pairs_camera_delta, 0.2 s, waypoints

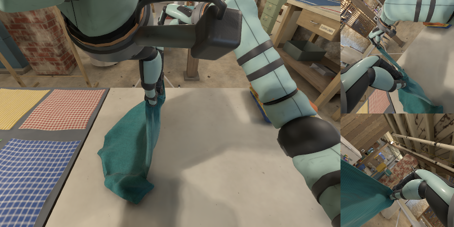R -27 -227 450, -54 26 80, -60 -78 -15, 0, tips 13 36 106, 18 42 105, 4 41 107. L -27 -27 244, 0 70 71, -12 71 -69, 0, tips 14 -32 105, 19 -43 106, 5 -39 105. Base. Head 0 28. Camera 451, 0 -72 -70

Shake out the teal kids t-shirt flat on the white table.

R: position x=+15 y=+11 z=+9 rotation rx=-0.8 ry=+0.5 rz=-1.2 thumb thumb_x=+2 thumb_y=+24 thumb_z=-10 index index_x=-2 index_y=-14 index_z=-7 middle middle_x=+1 middle_y=-10 middle_z=-5 | L: position x=+15 y=+11 z=+8 rotation rx=-0.6 ry=+0.7 rz=+0.7 thumb thumb_x=+1 thumb_y=-22 thumb_z=-10 index index_x=-3 index_y=+15 index_z=-7 middle middle_x=+0 middle_y=+6 middle_z=-4 | base forward=+0 left=+0 turn_left=+0.0
